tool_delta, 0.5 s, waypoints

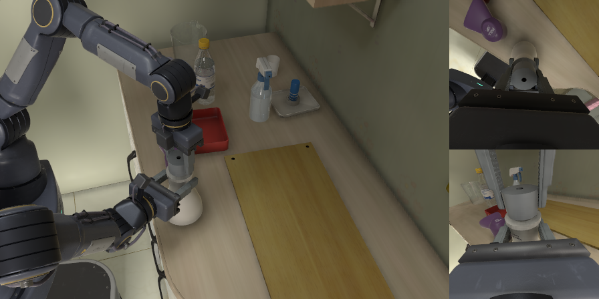R -86 798 698, 58 17 80, 81 0 -59, 54. L -89 741 693, 0 100 0, 74 0 -67, 50. Base. Camera 918, 1 71 70, 100 -2 0

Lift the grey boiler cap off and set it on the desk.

R498501501500499500490 L499501497500499376490 B500500500
